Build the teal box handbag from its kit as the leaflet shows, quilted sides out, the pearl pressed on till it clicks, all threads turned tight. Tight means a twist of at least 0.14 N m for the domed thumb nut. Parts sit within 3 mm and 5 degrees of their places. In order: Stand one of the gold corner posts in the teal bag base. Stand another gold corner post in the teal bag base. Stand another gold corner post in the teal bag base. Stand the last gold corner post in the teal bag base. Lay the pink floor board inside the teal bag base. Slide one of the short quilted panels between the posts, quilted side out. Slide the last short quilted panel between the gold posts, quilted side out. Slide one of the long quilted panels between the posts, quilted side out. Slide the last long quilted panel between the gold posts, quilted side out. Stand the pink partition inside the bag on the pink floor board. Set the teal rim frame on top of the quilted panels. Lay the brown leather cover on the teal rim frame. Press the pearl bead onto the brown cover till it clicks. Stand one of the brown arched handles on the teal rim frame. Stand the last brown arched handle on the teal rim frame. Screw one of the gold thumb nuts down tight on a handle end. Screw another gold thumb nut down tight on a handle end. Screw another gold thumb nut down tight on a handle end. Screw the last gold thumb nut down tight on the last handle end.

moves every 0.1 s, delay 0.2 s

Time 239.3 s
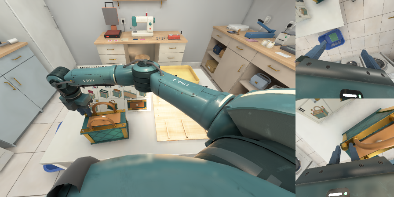C545 R427607330499600499600500491028e502547324 L367538284501600500460501408110e379505213 E471546

R500500500500439500500
R501500500500438500500
R500499500500439500500
R500500500500439500500
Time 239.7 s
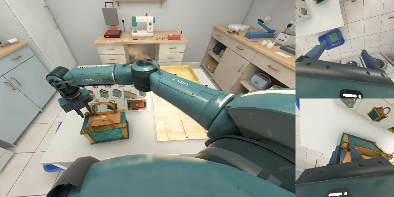C545 R427607330500600500569500572028e502546324 L367538284501600500460501408110e379505213 E471546

R500500500500439500500
R500500500500439499500
R500500501500439499500
R500500500500439500500
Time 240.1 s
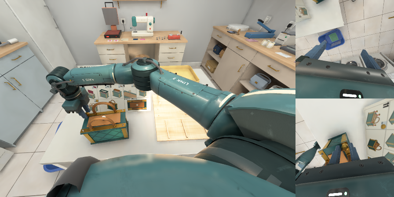C545 R427607330500600500487500599028e502545324 L367538284501600500460501408110e379505213 E471546

R500500500500439500500
R500500500500439500500
R500499500500439499500
R500499500500439499500
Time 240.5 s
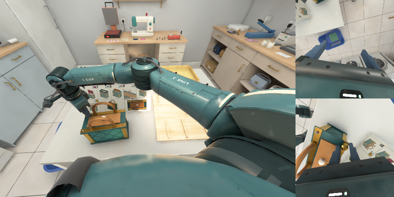C545 R427607330500600500415500553028e502544324 L367538284501600500460501408110e379505213 E471546

R500500500500439499500
R500501500500439499500
R500500500500441499500
R500500500500452500500
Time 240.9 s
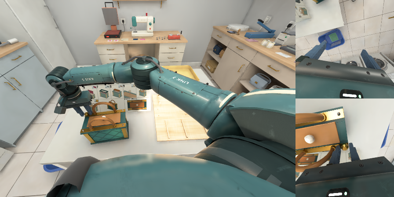C545 R427606330500600501406500467028e502544324 L367538284501600500460501408110e379505213 E471546

R500500500499465500473
R500500500500481500500
R500500499500493500500
R500500500
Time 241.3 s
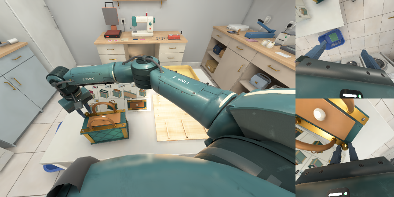C545 R427606330500600500443500418021e502543325 L367538284501600500460501408110e379505213 E471546

R500500500500502500500
R500500500500513500500
R500500500500526500500
R500500500500542500500
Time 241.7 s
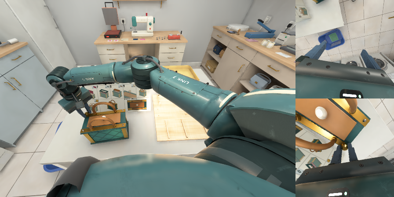C545 R427606330499600500443500418021e502543325 L367538284501600500460501408110e379505213 E471546

R500500500500554500500
R500500500500559501500
R500500500500561501500
R500500500500561501500
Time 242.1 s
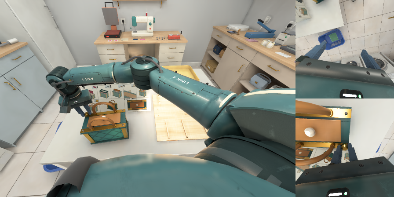C545 R427606330500600500405500469021e502544324 L367538284501600500460501408110e379505213 E471546

R500500500500561501500
R500500500500561501500
R499500500500561501500
R499500500501561501500e501505500
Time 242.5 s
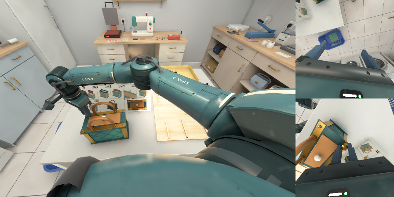C545 R427606330500600500416500554021e502544324 L367538284501600500460501408110e379505213 E471546

R499500500501561501500
R499500500500561501500
R499500500500561501500
R499500500500561501500
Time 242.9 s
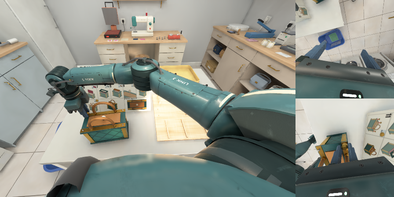C545 R421613330500600500488500599020e495552324 L361545283501600500461501408110e374512212 E471546

R499500500500561501500
R499500500500561500500
R499500500500561500500
R499500500501561501500
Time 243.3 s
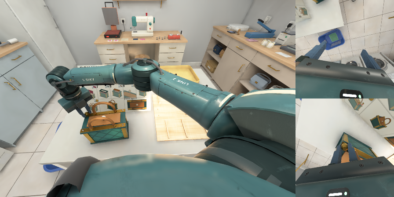C545 R421613330500600499570500572020e495552324 L361545283501600501461501408110e374512212 E471546

R499501500501561501500
R499501500500561501500
R499501500500561501500
R499501500500561501500
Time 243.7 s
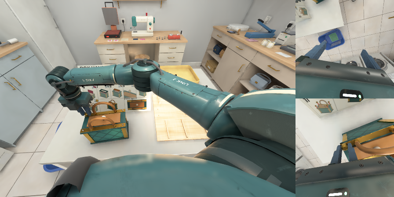C545 R421613330500600500600500491020e495553324 L361545283501600501461501408110e374512212 E471546

R499501500500559501500
R500501500500549501500
R500501500500536501500
R500500500500519500500
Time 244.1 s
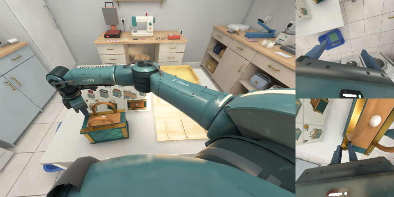C545 R421613330500600500558500419020e495554324 L361545283501600500461501408110e374512212 E471546

hold
R500500500500501500500
hold
hold
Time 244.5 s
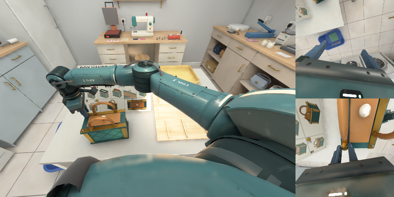C545 R421613330500600500537500407020e496554324 L361545283501600500461501408110e374512212 E471546

R500500500500500500510
R500500500500500500507
hold
hold
R500500500500498500500
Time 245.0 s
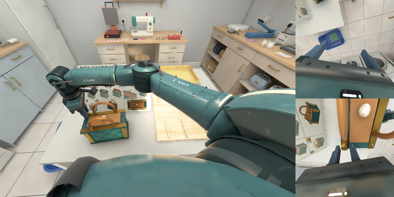C545 R421613330500600500536500407029e496554324 L361545283501600500461501408110e374512212 E471546

R500500500500488500500
R500500500500476500500
R500500500500461500500
R500500500500449500500
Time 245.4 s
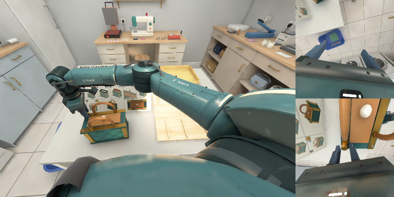C545 R421613329500600500543500410027e496554324 L361545283501600500461501408110e374512212 E471546

R500500500500444500500
R500500500500443500500
R500500500500442500500
R500500500501442500500
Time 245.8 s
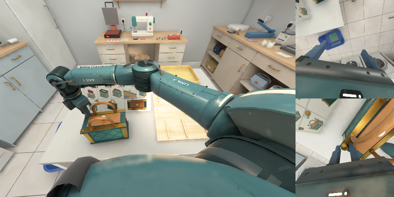C545 R421613329499600499590500456027e496553324 L361545283501600500461501408110e374512212 E471546

R500500500501443499500
R500500500500443499500
R500500500499442500500
R500500500500442500500
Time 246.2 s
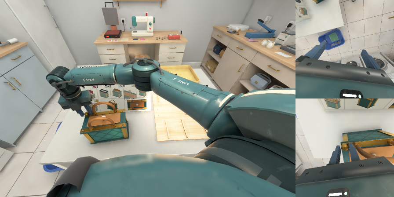C545 R421613330500600500593500538027e496552324 L361545283501600500461501408110e374512212 E471546

R500500500500442500500
R499500500500443499500
R500500500500443499500
R500499500500442500500
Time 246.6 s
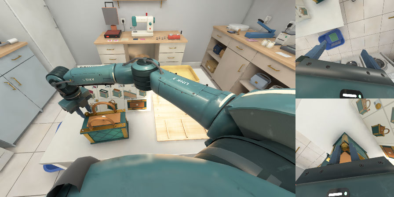C545 R421613329500600500533500594027e495552324 L361545283501600500461501408110e374512212 E471546

R500499500500442500500
R500500501500443500500
R500500500500443500500
R500500500500443499500
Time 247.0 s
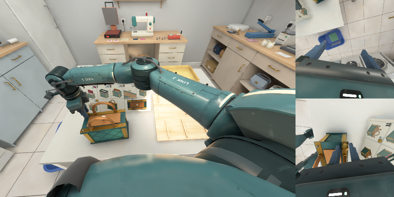C545 R421613329500600500452500588027e495551324 L361545283501600500461501408110e374512212 E471546

R500500500500442499500
R500500500500442499500
R500500500500442499500
R500500500500445499500
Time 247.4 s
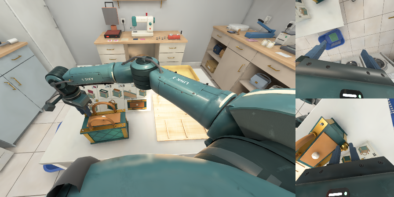C545 R420613329500600500403500523027e495551324 L361545283501600500461501408110e374512212 E471546

R500500500500455500500
R500500500499467500473
R500500500500482500500
R500500500500493500500
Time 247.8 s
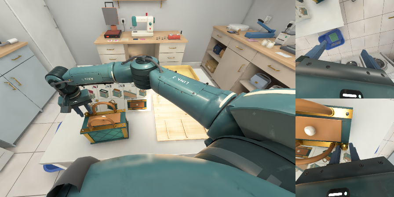C545 R420613329500600501414500448027e495550324 L361545283501600500461501408110e374512212 E471546

hold
hold
hold
R500500500500502500500
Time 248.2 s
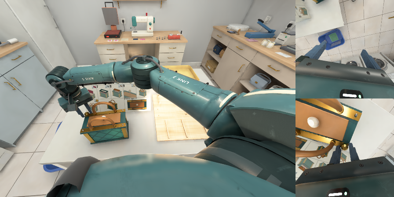C545 R421613330500600500424500435021e495550325 L361545283501600500461501408110e374512212 E471546

R500500500500512500500
R500500500500524500500
R500500500500538500500
R500500499500549500500
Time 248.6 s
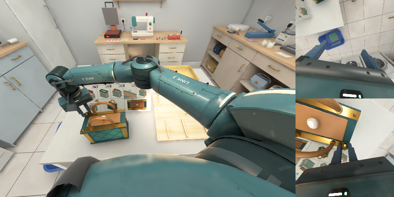C545 R421613330500600500420500440020e495550324 L361545283501600500461501408110e374512212 E471546

R500500499500554500500
R500500499500556501500
R500500499500556501500
R500500500500556501500
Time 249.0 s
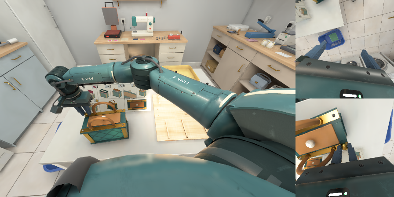C545 R421613330500600500400500502020e495550324 L361545283501600500461501408110e374512212 E471546

R500500500500556501500
R499500500500556501500
R499500500500556501500
R499500500500556501500
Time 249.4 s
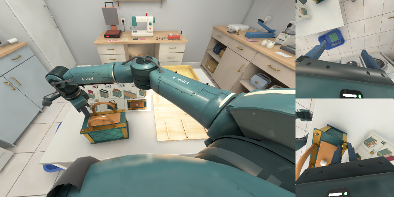C545 R421613330500600500433500574020e495551324 L361545283501600500461501408110e374512212 E471546

R499500500500556501500e500505500
R499500500500556501500
R499500500501556501500
R499501500501556500500
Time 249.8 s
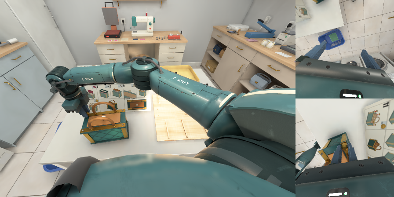C545 R421613329500600499508501600019e495552324 L361545283501600500461501408110e374512212 E471546

R499501500500557500500
R499501500500554501500
R499501500500544501500
R499500500500533501500
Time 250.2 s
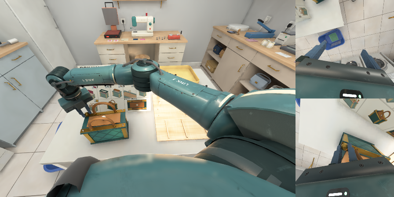C545 R427606330500600499579500561019e502546324 L367538284501600500460501408110e379505213 E471546

R499500500500518500500
R499500500500506500500
hold
hold
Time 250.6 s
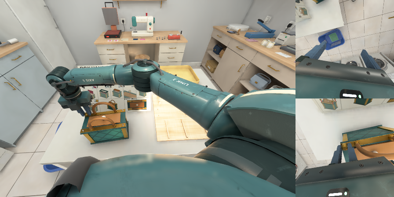C545 R427606330500600500599500517019e502546324 L367538284501600500460501408110e379505213 E471546

R500500500500506500500
R500500500500513500500
R500500500500520500500
R499500500500524501500
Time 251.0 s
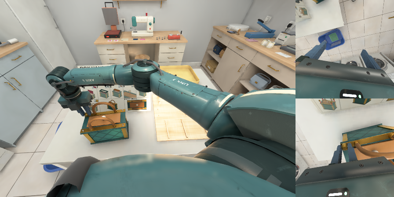C545 R427606330500600500599500512019e502546324 L367538284501600500460501408110e379505213 E471546

R499500500500522501500
R500500500500516500500
R500500500500509500500
hold
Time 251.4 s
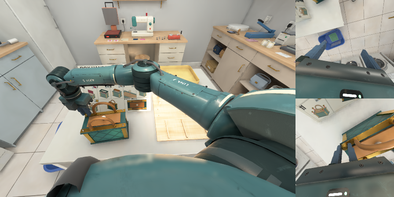C545 R427606330500600500598500482019e502546324 L367538284501600500460501408110e379505213 E471546

hold
R500500500500504500500
R500500500500509500500
R500500500500514500500
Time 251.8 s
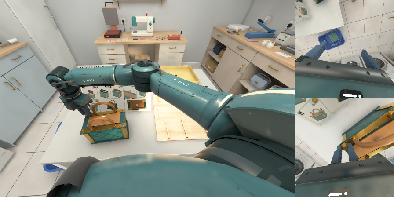C545 R427606330500600500597500474019e502547324 L367538284501600500460501408110e379505213 E471546

R500500500500517500500
R500500500500516500500
R500500500500512500500
R500500500500507500500
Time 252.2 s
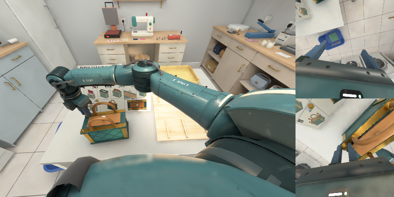C545 R427606330500600500591500458019e502547324 L367538284501600500460501408110e379505213 E471546

hold
hold
R500500500500501500510
R500500500500500500509
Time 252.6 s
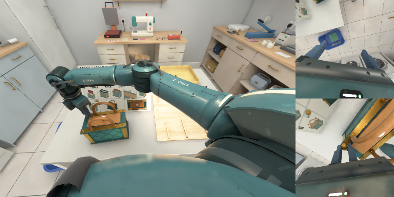C545 R427606330500600500585500448019e502547324 L367538284501600500460501408110e379505213 E471546

hold
hold
hold
hold
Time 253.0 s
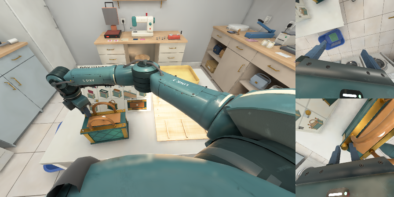C545 R427607330500600500585500448028e502547324 L367538284501600500460501408110e379505213 E471546

R500497500
R500491500
R500479500
R501468501
R505460502500498500500
R512459505500495500508
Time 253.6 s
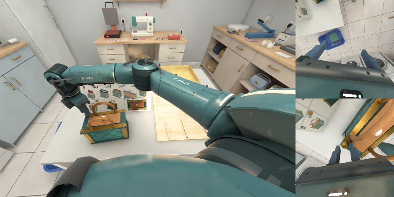C545 R427602330500600500585500448028e502545325 L367538284501600500460501408110e379505213 E471546

R525466510500489500500
R537476516500483500500
R548488521500477500500
R555496523499474499500
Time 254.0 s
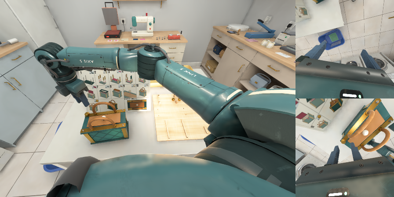C545 R433586332499600500589501455036e508537329 L367538284501600501460501408110e379505213 E471546

R559500524499473499500
R559501524499473499500
R559501524500472499500
R559501524500472499500
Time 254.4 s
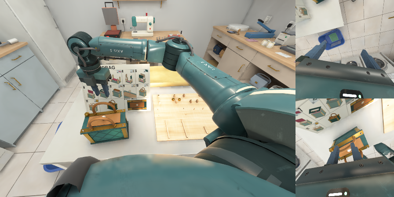C545 R455583342499600500599501489036e530536339 L367538284501600500460501408110e379505213 E471546

R559500524499473500500
R558500524499473500500
R558500525500473499500
R559501525500472499500
